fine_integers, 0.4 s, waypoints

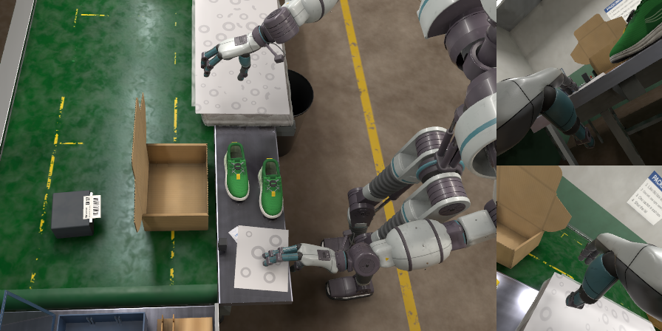R 605 -320 225, 22 0 -98, 98 0 22, 92, tips 22 2 153, 30 114 155, 6 115 154. L 430 233 -29, 72 1 -70, -70 0 -72, 119, tips 21 9 153, 30 -130 153, 6 -130 154. Base. Camera 692 777 1480, -10 -51 -85, -100 5 8
60487,-32003,22542,21053,21029,2294,9245,2166,155,15333,2966,11430,15495,591,11450,15440,42976,23269,-2894,-17489,17433,-7249,11900,2139,934,15314,2976,-13018,15318,586,-13028,15363,0,0,0

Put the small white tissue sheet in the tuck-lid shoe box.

60513,-31971,22538,21053,21029,2286,9252,2178,118,15330,2969,11478,15448,584,11514,15438,39564,23302,-3337,-17602,17524,-7124,10409,2171,1000,15320,2975,-12123,15601,588,-12146,15562,-17,-9,-6
